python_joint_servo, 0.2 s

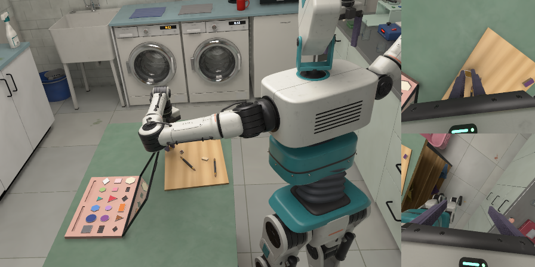R joints -2 131 36 106 -40 102 -144, 315 -308 391, 0 0 -100, 0 -100 0, 128. L joints 65 63 -67 90 78 -91 48, 479 399 42, 1 0 -100, 39 -92 0, 19. Torso joints 396. Base. Camera -816 691 963, 79 -27 -55, -37 -92 -8
right.servo_j([-0.034, 2.282, 0.624, 1.854, -0.707, 1.788, -2.508])
right.gripper.move(0.128)
left.servo_j([1.133, 1.092, -1.161, 1.573, 1.368, -1.582, 0.843])
left.gripper.move(0.019)
torso.move(0.396)
base.move(0.000, 0.000, 0.000)

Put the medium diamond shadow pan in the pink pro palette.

left.servo_j([1.146, 1.165, -1.139, 1.576, 1.395, -1.593, 0.645])
left.gripper.move(0.000)
